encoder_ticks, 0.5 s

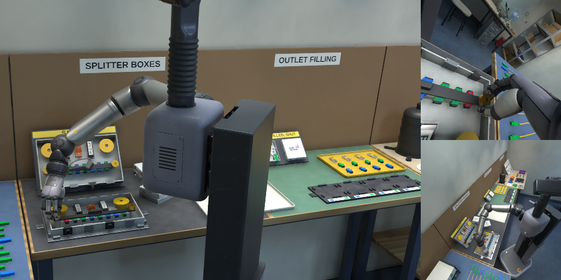R joints 89 44 57 88 137 44 93, 456 -97 51, 0 0 -100, -18 98 0, 20, tips 13 21 105, 20 55 106, 5 53 106, -8 34 56. Torso joints 833. Base. Camera -369 1147 857, 27 -90 -36, -95 -31 6
3066,2551,2697,3046,3610,2552,3101,20,13,21,105,20,55,106,5,53,106,-8,34,56,833,0,0,2048

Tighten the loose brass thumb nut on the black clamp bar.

3094,2577,2656,3103,3594,2444,3220,1,16,50,94,18,40,100,4,40,99,-8,34,51,833,0,0,2048
